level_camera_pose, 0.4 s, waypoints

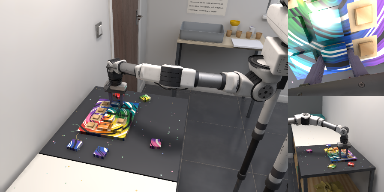R -134 710 1082, 0 100 0, -98 0 21, 49. Base. Camera 749, 1 52 85, 100 -3 0
R467678521500600500402500521049 B500500500

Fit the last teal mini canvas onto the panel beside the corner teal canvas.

R467679521500600500402500521055
